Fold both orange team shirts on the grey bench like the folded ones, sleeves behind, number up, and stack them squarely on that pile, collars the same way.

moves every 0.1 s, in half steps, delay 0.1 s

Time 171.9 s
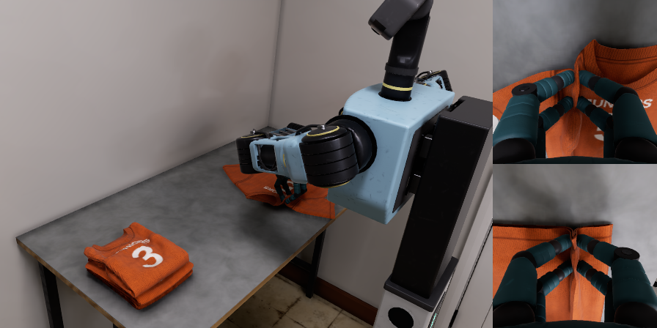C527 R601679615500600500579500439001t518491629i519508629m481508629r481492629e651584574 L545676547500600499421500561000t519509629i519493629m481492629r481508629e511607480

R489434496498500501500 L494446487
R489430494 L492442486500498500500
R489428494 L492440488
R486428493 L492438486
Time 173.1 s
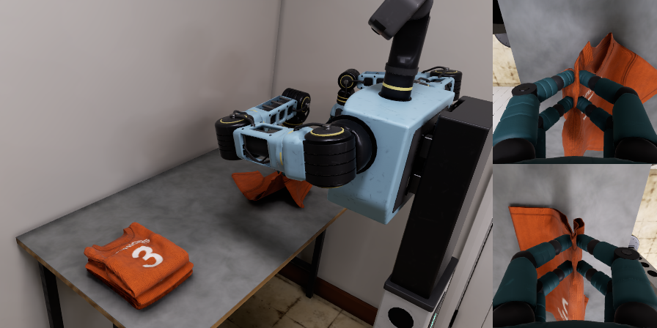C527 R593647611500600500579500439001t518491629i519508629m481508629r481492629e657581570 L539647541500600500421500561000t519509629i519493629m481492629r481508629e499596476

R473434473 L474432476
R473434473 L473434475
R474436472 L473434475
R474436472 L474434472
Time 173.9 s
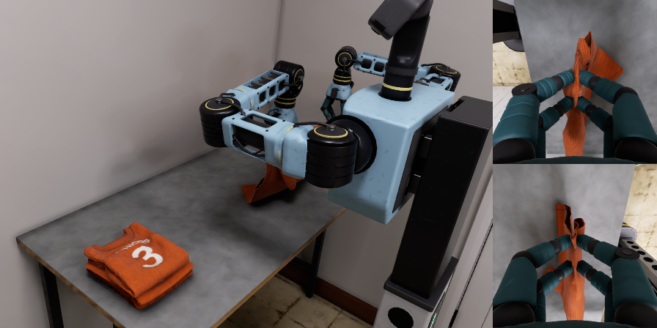C527 R584626603500600500579500439001t518491629i519508629m481508629r481492629e654580572 L530626533500600500421500561000t519509629i519493629m481492629r481508629e490585470

R473434464 L473434464e479444472
R472434462 L473434464e478444466
R472436462 L472436462e480448465
R471438460 L471438460e481450462
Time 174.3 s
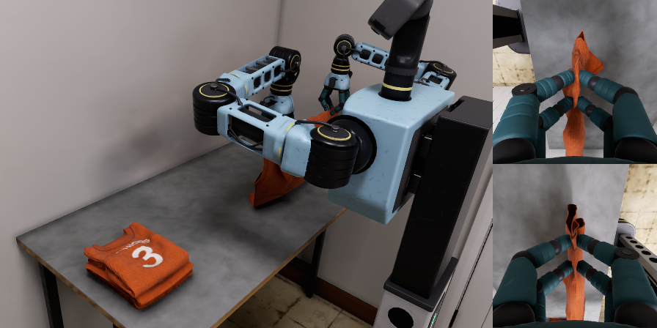C527 R580616598500600500579500439001t518491629i519508629m481508629r481492629e651579574 L526616528500600500421500561000t519509629i519493629m481492629r481508629e486576465

R473440459 L472440458e481450458
R472442458 L472444456e483452457
R472446456 L472448456e483456453
R471452454 L471452454e488454453
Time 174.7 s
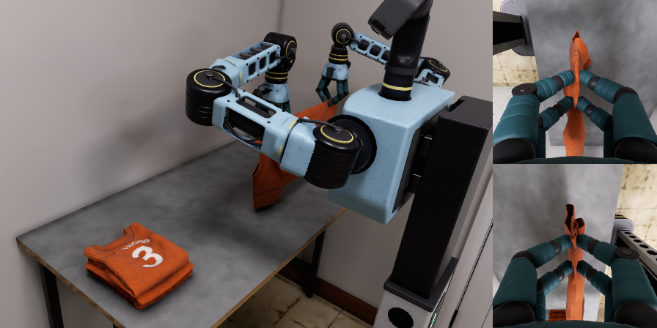C527 R575607592500600500579500439001t518491629i519508629m481508629r481492629e647577577 L521607522500600500421500561000t519509629i519493629m481492629r481508629e483567458

R471458454 L471456454e488464453
R470462452499500498500e464480514 L470462452
R471466449497500497500e463478514 L471466449497500497500
R473468444497500497500 L472468442496500495500e485484447
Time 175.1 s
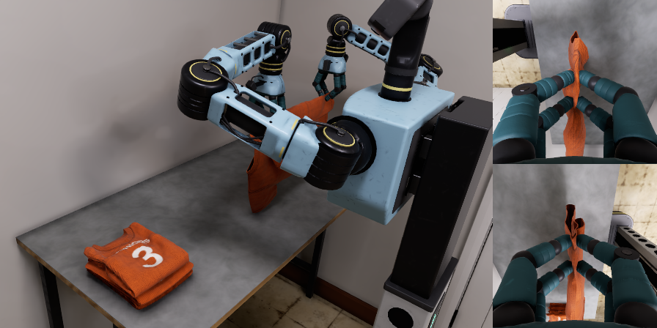C527 R571600585500600500579500439001t518491629i519508629m481508629r481492629e641575579 L516600515500600500421500561000t519509629i519493629m481492629r481508629e480561450

R474470437496500495500 L474470437496500495500e487478440
R476470432496500495500 L476472432496500495500e487482436
R478472427495500494500 L478474427496500495500e487490436
R481476423 L482476425495500494500e490490432
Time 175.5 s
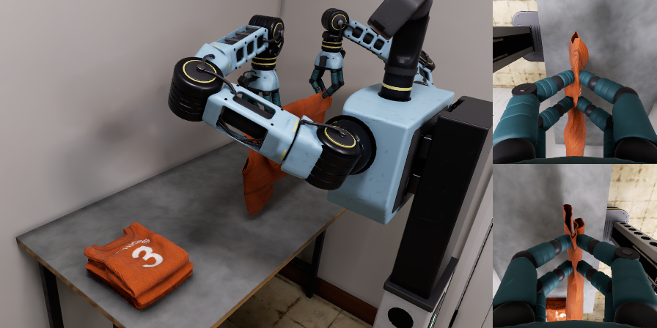C527 R566596575503600498579496439001t518491629i519508629m481508629r481492629e635572581 L512595505503600498421503561000t519509629i519493629m481492629r481508629e478559441

R485478421496500495500 L485478423495500494500e494484428
R490482423495500494500 L489482422495500494500e497486429
R493484426495500494500 L493484424495500494500e498492433
R499490428495500494500 L498490426493500494500e497502440
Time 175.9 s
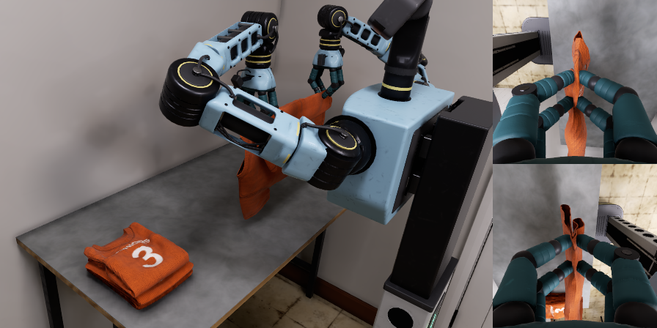C527 R564592563506600496579493439001t518491629i519508629m481508629r481492629e629569583 L510592493506600496421507561000t519509629i519493629m481492629r481508629e477557429

R502494431493500494500 L502494431492500492500
R509496432491500491500 L507496433491500491500
R514498433491500489500r500534474 L514498433491500491500
R520498432491500489500 L520500432491500489500
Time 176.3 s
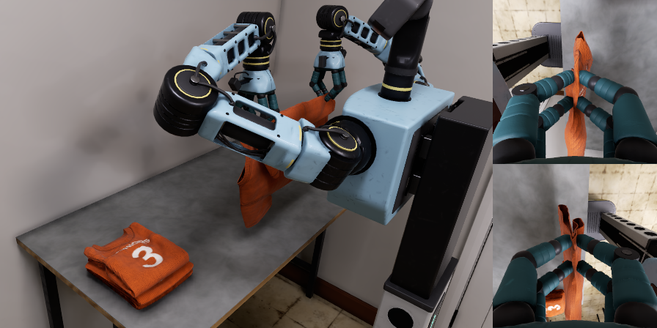C527 R564591553510599492579488439001t518491629i519508629m481508629r481492629e624567583 L510591482510599493421512560000t519509629i519493629m481492629r481508629e476557420

R524500432491500489500 L524500432491500489500
R528498435491500491500 L528500435491500489500
R529498441491500491500 L529498441491500491500
R525498454492500492500 L525498454492500492500
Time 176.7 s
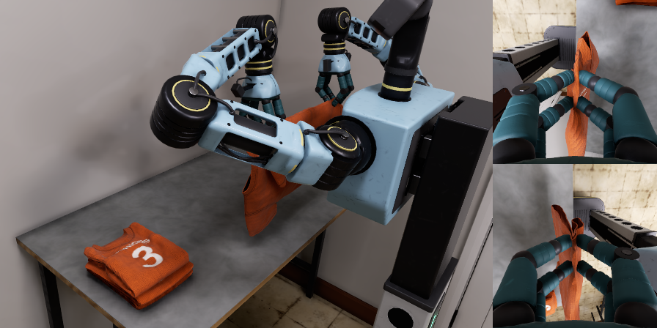C527 R568591542515598488578480440001t518491629i519508629m481508629r481492629e622565583 L514591472516598488422520560000t519509629i519493629m481492629r481508629e476559412

R520500467495500494500 L519500465495500494500
R513500479 L513500479
hold
hold
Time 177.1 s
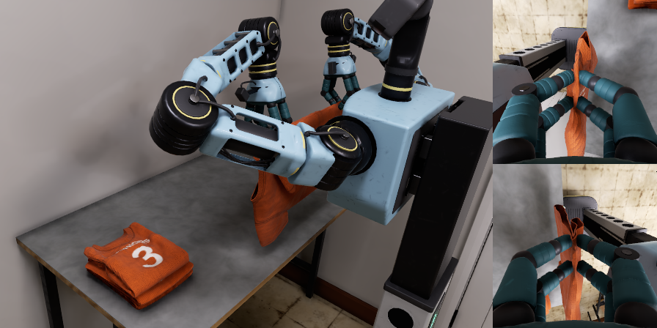C527 R571591537519597486577476441001t518491629i519508629m481508629r481492629e621565583 L517591467519597486423523559000t519509629i519493629m481492629r481508629e477560408

hold
R504500498
hold
hold
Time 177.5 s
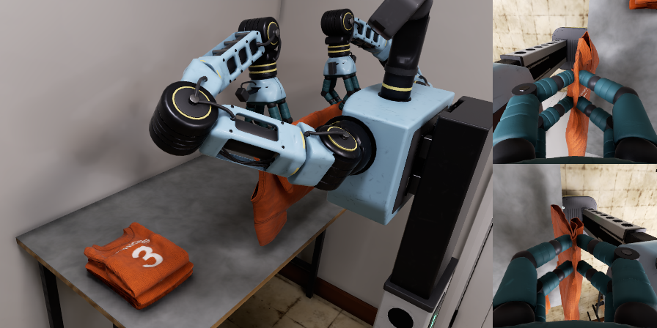C527 R571591536519597485577476441001t518491629i519508629m481508629r481492629e621565583 L517591466519597486423524559000t519509629i519493629m481492629r481508629e477561408

hold
L504500498
R503500501 L504500500
hold
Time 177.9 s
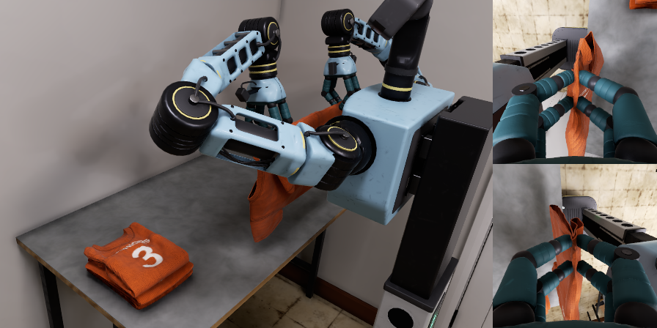C527 R571591536519597485577476441001t518491629i519508629m481508629r481492629e621565583 L517591466519597486423524559000t519509629i519493629m481492629r481508629e477560408

hold
hold
hold
hold
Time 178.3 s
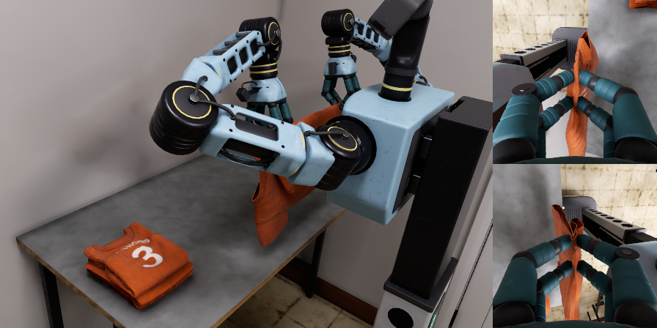C527 R571591537519597485577476441001t518491629i519508629m481508629r481492629e621565583 L517591467519597486423524559000t519509629i519493629m481492629r481508629e477560408

hold
hold
hold
hold
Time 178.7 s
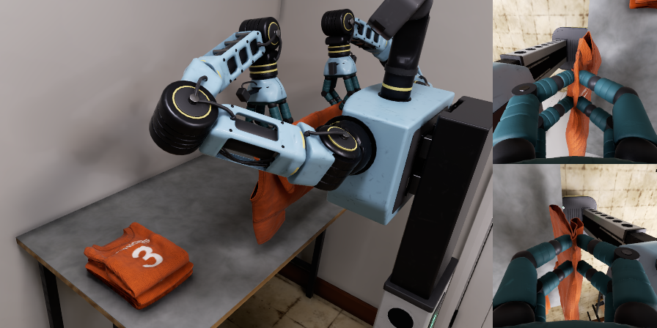C527 R571591537519597485577476441001t518491629i519508629m481508629r481492629e621565583 L517591467519597486423524559000t519509629i519493629m481492629r481508629e477560408

hold
hold
hold
hold
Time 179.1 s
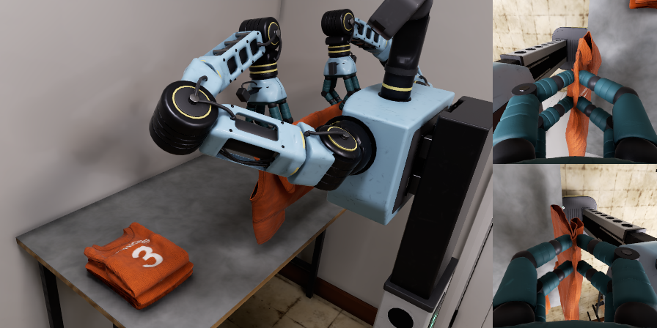C527 R571591537519597485577476441001t518491629i519508629m481508629r481492629e621565583 L517591467519597486423524559000t519509629i519493629m481492629r481508629e477560408

hold
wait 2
R508502492 L508502492
R516508486497500499500 L516508486499500498500
R524514480 L524516480497500497500
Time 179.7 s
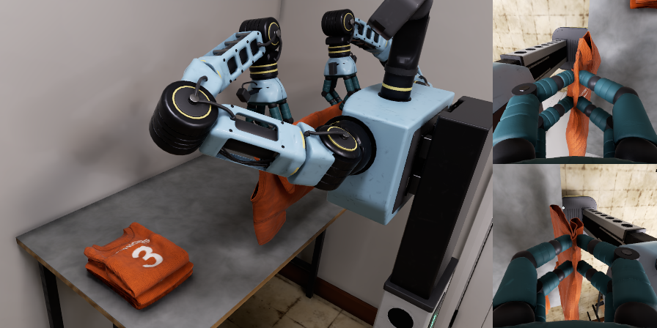C527 R571592536519597485577476441001t518491629i519508629m481508629r481492629e621565583 L518591466519597486423524559000t519509629i519493629m481492629r481508629e477560408

R529520476497500497500 L529522476
R527528477498500495500 L528530479497502497500
R519532485498500495500 L519534483497500497500
R505538496 L505538496
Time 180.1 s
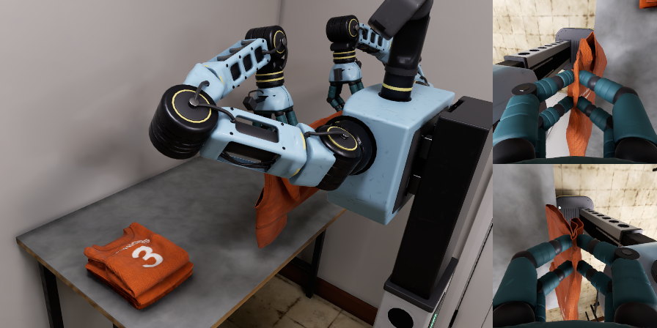C527 R575595534520597484577474441001t518491629i519508629m481508629r481492629e623566583 L521594463520597484423526559000t519509629i519493629m481492629r481508629e477562407

R488540508 L488540508499500498500
R474540520501500502500 L473542519
R466542526 L466542526503500501500
R462542528 L462542528
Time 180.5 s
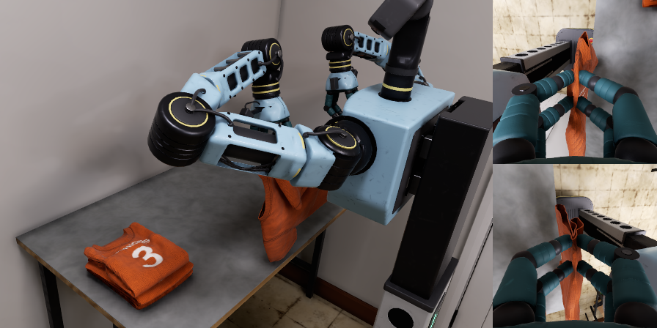C527 R573602535522596483576473441001t518491629i519508629m481508629r481492629e624569584 L520602465522596483424527559000t519509629i519493629m481492629r481508629e476565406

R464542527502500504500 L464542527503500503500
R466540526e488508503 L466540526e496512506
R466540526503500503500 L465540524502500504500
R466540526 L465540524
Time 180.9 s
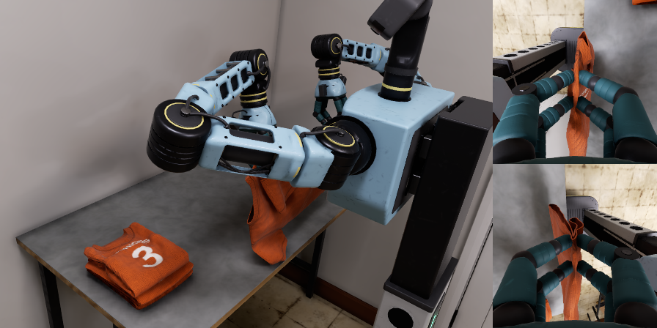C527 R567608539521596484577474441001t518491629i519508629m481508629r481492629e622571584 L513608469521596484424526559000t519509629i519493629m481492629r481508629e475568408

R466540526503500503500 L466540526502500504500
R466538526 L466540526
R466538526 L466540526
R466538526502500504500 L465538524503500503500
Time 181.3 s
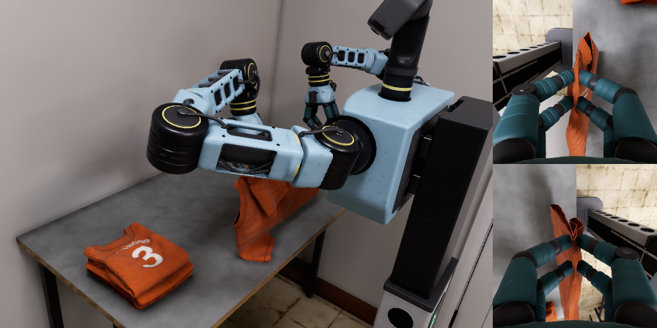C527 R561615544520597485577475441001t518491629i519508629m481508629r481492629e619573585 L508615474520597484423525559000t519509629i519493629m481492629r481508629e474570410

R466540526 L465538524
R466540526 L466538526
R466538526503500503500 L466540526502500504500
R466538526 L466540526
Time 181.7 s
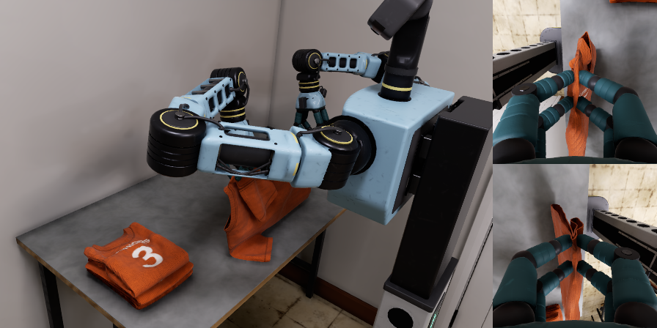C527 R556621548519597485577476441001t518491629i519508629m481508629r481492629e616575585 L502621478519597485423524559000t519509629i519493629m481492629r481508629e473572412

R466538526 L466540526
R466540526 L466538526
R466540526502500504500 L466538526503500503500
R466540526 L465538524
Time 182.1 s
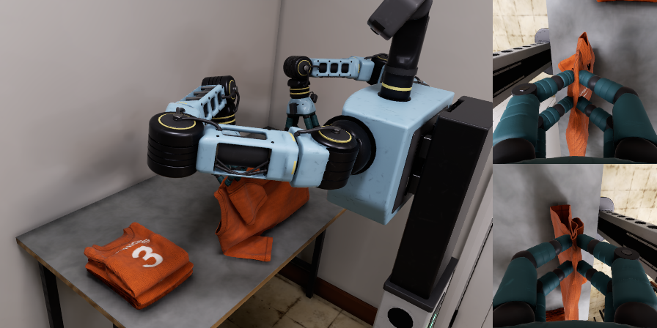C527 R550628553519597486577477441001t518491629i519508629m481508629r481492629e612577585 L496628483518597485423524559000t519509629i519493629m481492629r481508629e473575415

R466538526 L467540524
R466538526502500504500 L465540524
R468540525 L466540526502500504500
R468540525503500503500 L466540526
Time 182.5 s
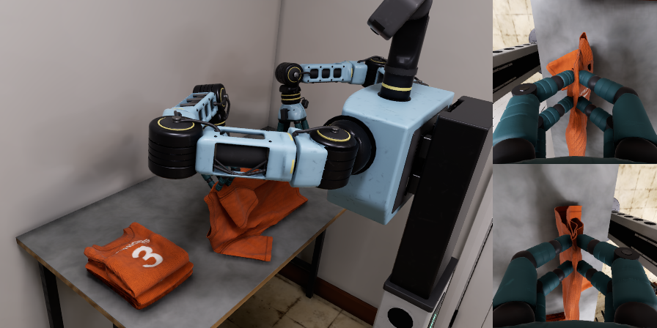C527 R544634557518597486577478441001t518491629i519508629m481508629r481492629e609580585 L490634487518597486423522559000t519509629i519493629m481492629r481508629e472577418

R468540525 L468540525502500504500
R466538526503500503500 L468540525
R466538526 L467540524503500503500
R466540526502500504500e472510495 L465538524
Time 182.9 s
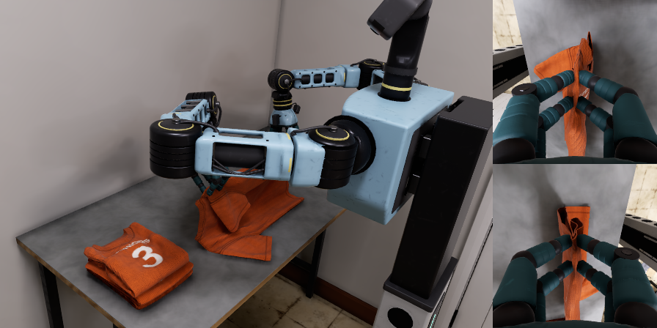C527 R538641562517598487578479441001t518491629i519508629m481508629r481492629e605582585 L485641491517598487423521560000t519509629i519493629m481492629r481508629e472580422

R468540525502500504500e472506495 L467540524503500503500
R468540525502500505500e472510495 L468540525e502510525
R468540525 L468540525502500505500
R466540526504500505500 L466540526
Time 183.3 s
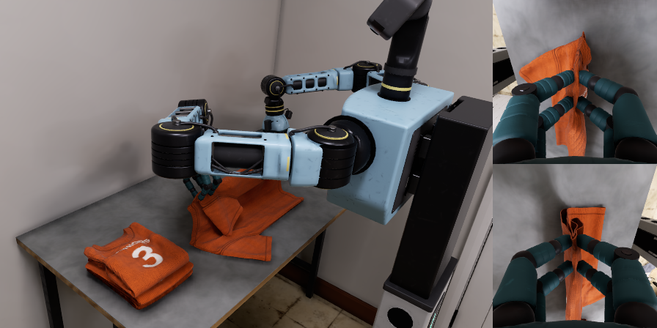C527 R533647566515598488578480441001t518491629i519508629m481508629r481492629e600583584 L479647496516598488422520560000t519509629i519493629m481492629r481508629e472582426

R468540525 L466540526
R468540525 L466540526503500503500
R468540525503500503500 L467540524503500503500
R467540524 L467540524503500503500
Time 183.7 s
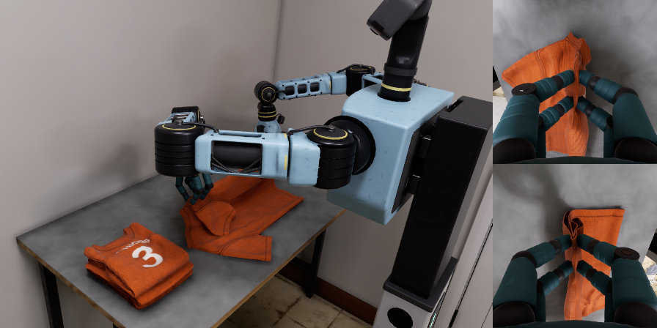C527 R527654570514598489578482440001t518491629i519508629m481508629r481492629e595586583 L473654500514598489422518560000t519509629i519493629m481492629r481508629e472585431

R467540524502500505500 L467540524503500503500
R468540525 L468540525502500505500
R468542525 L468542525
R468540525503500503500 L469542525
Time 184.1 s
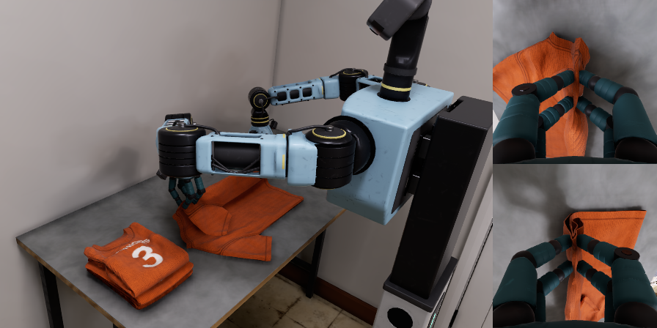C527 R522661575513599490579484440001t518491629i519508629m481508629r481492629e590589581 L468661504513599490422516560000t519509629i519493629m481492629r481508629e473588436

R468540525503502503500 L469540525503500503500
R467540524 L469540523
R467542524 L467540524
R469542523 L467542524
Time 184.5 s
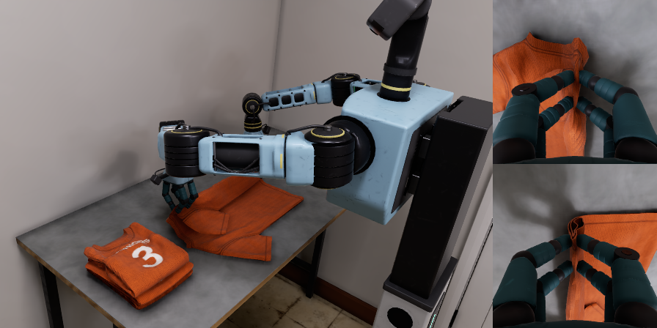C527 R516667579512599490578485440001t518491629i519508629m481508629r481492629e584592578 L462667509512599491422515560000t519509629i519493629m481492629r481508629e475591442

R469542523 L469542525
R470538522 L470538522
R474534520 L476534520
R481526515 L481526515
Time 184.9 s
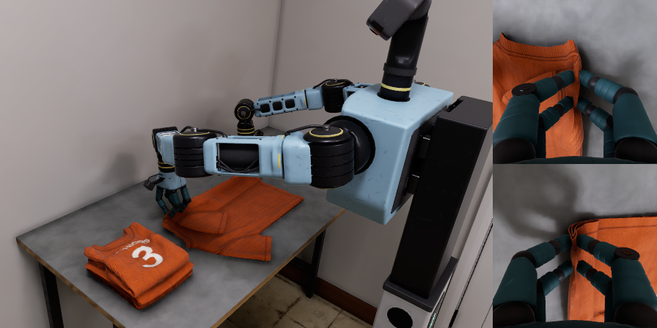C527 R511674583512599490578485439001t518491629i519508629m481508629r481492629e577596573 L457674513512599491422515560000t519509629i519493629m481492629r481508629e479595449

R487520510 L487520510
R494512505
L498506501
hold
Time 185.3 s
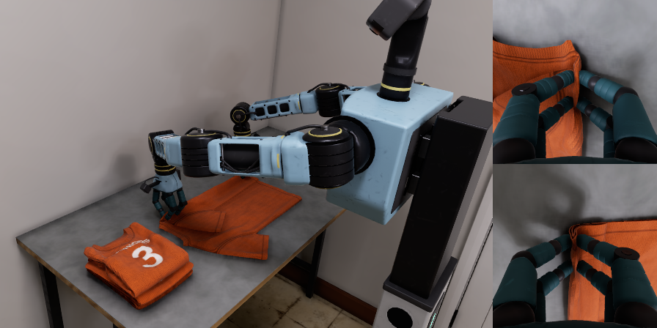C527 R508678585512599491578485439001t518491629i519508629m481508629r481492629e572599569 L454678515512599491422515560000t519509629i519493629m481492629r481508629e482598455

L501500497
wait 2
R500498500503500503500t500523486i500466475m500467476r500533476 L500498500501500502500t500477487i500533476m500533476r500467476
R498496501504500505500t500520489i500470480m500470480r500529480 L498498501502500504500t500479488i500531478m500531478r500469478
R496496502504498505500t500516492i500476486m500477486r500523486 L498496501502500505500t500484492i500524486m500524485r500476486
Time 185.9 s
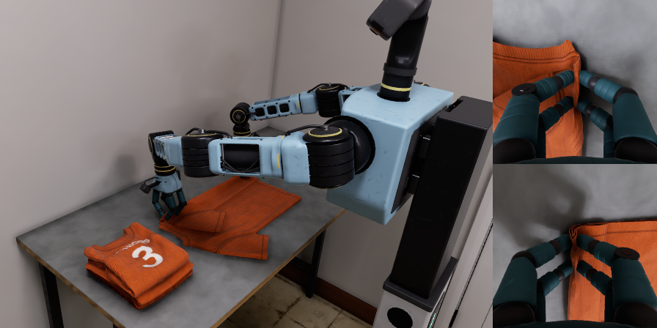C527 R508678585511599492578486439001t518491629i519508629m481508629r481492629e572599568 L454678515511599491422514560000t519509629i519493629m481492629r481508629e482598455

R496496502504498505500t500514493i500479488m500479488r500521488 L498496501504500505500t500496499i500507497m500508497r500493497
R496498502504500505500t500510496i500484493m500485493r500515493 L496496502505500506500t500504502i500494502m500495502r500505502
R496498502504500505500t500500499i500498499m500498499r500502499 L496498502t500508502i500490502m500491502r500509502
R498498501505500506500t500494502i500507502m500507502r500493502 L497498503505500506500t500508502i500489502m500489502r500511502
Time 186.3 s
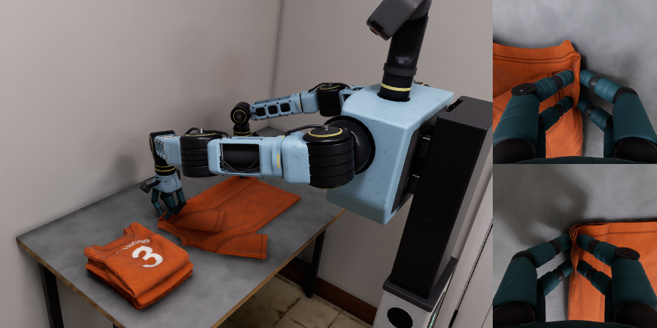C527 R507678586508599494579490439002t518491629i519509629m481509629r481491629e573599569 L453678516508599493421510561003t519511630i519491630m481491630r481509630e481598454

R499498503t500490502i500511502m500511502r500489502 L497498503t500507501i500490501m500491501r500509501
R499498503503500507500t500490502i500512502m500512502r500488502 L498498501504500505500i500495500m500495500r500505500
R497498503502500505500t500493501 L498498501504500505500t500504500i500496500m500496500r500504500
R496498502504500505500m500504500r500496500 L496498502505500506500
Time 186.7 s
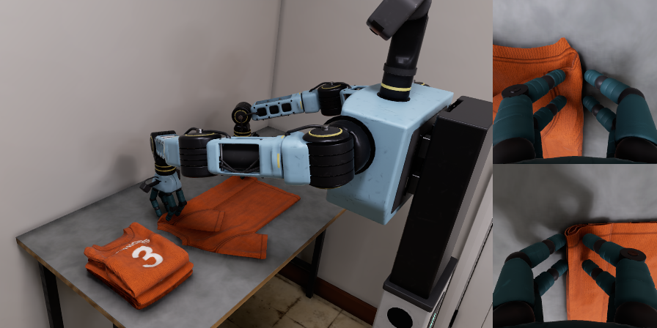C527 R506678586505600496579493439021t518481631i519518631m481518631r481482631e574598570 L452678516505600495421507561022t519519632i519481631m481481631r481519631e481598453

R496496502504500505500t500497500i500504500m500503500r500497500 L496496502t500504499i500496500m500496500r500504500
R496496502505500506500m500502500 L496496502504500505500i500497500
R499498503505500506500t500496500i500504500m500504500r500496500 L496496502504500505500t500504500i500496500m500496500r500504500
R499498503504500505500 L497498503505500506500
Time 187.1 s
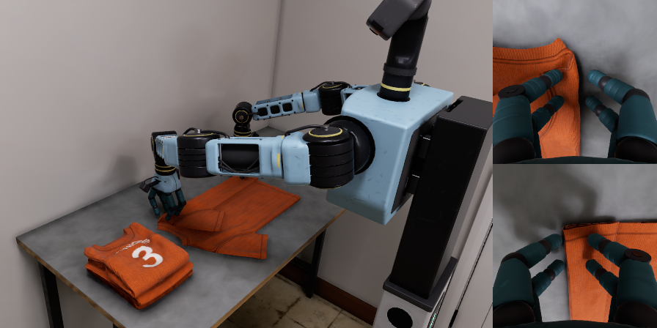C527 R505677587502600498579497439029t518478631i519523631m481522631r481478631e575598571 L451677517503600498421504561029t519523631i519478631m481478631r481522631e480597452

R497498503504500505500 L497498503505500506500
R492496506505500506500 L492496506506500508500
R487494510509500509500 L484494509507500510500
R482488514510500513500 L482488513510500513500
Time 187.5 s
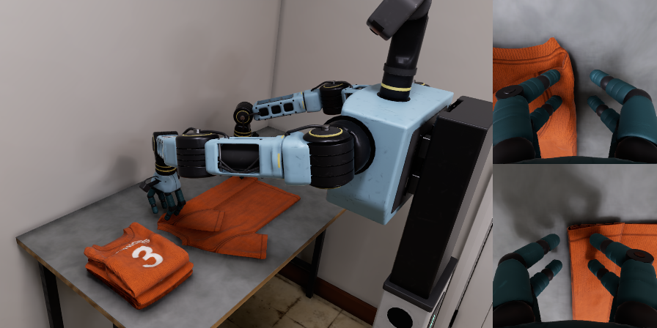C527 R504677588499600501579501439034t518475631i519525631m481525631r481475631e576598572 L450677518499600501421499561033t519525631i519475631m481475631r481525631e480597451

R482480514511500515500 L482480513511500515500
R487462510510500513500 L489462509509500511500
R495446502506500508500 L495448504
R502446499502500504500 L502444499503496501500
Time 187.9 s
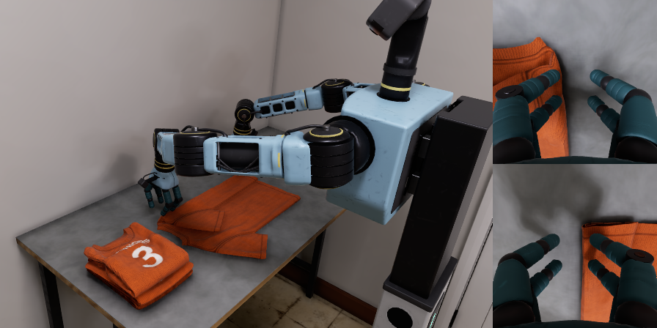C527 R501675590493600506579509440034t518475631i519525631m481525631r481475631e577596573 L447675520493600505421491561034t519525631i519475631m481475631r481525631e479595449

R506456495499500498500 L509452496499494498500
R511468491497500497500 L518462492498490496500
R518476486 L526470490498488496500
R517484488498500496500 L525480491
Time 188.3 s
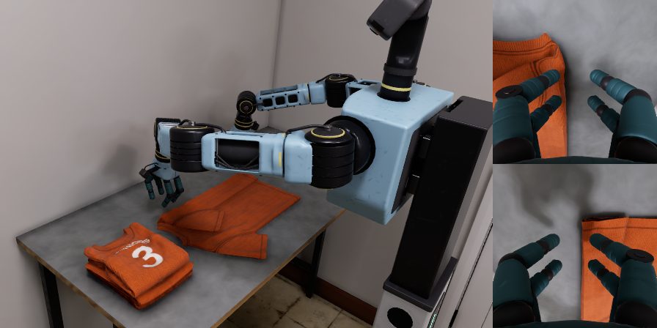C527 R502667590493600506579510440034t518475631i519525631m481525631r481475631e579593575 L448666520493600505419491558034t519525631i519475631m481475631r481525631e477591447

R512490492499500498500
hold
hold
hold
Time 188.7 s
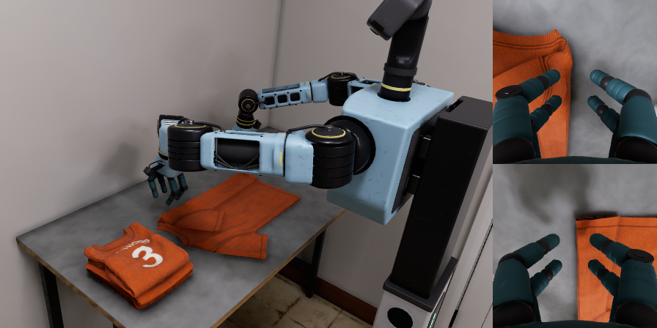C527 R503666589493600506579509439034t518475631i519525631m481525631r481475631e581592576 L451665519493600505417492555034t519525631i519475631m481475631r481525631e476590445

R513494490499500498500 L520492491499496498500
R526488480497500497500 L539486485497492497500
R538486472 L557480477496488495500
R544486467496500495500 L569480474496486495500
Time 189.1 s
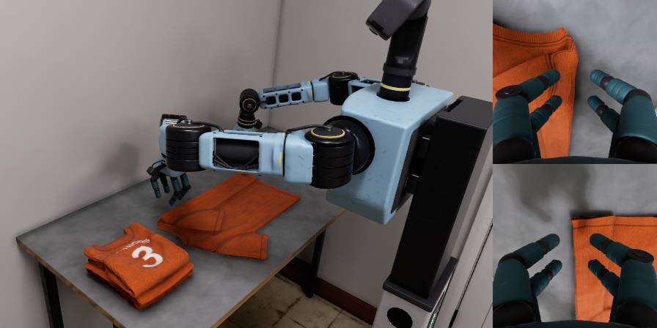C527 R505665587494600505579507439034t518475631i519525631m481525631r481475631e582591577 L454664518494600504416493553034t519525631i519475631m481475631r481525631e476589444

R549488463 L575482471498486495500
R551488462498500495500i500501500m500501500r500499500 L578484469498486495500i500499500m500499500r500501500e492486473
R550490460496500495500 L579488467498486495500e493488475
R551492462496500495500 L579490467498486495500e494486476
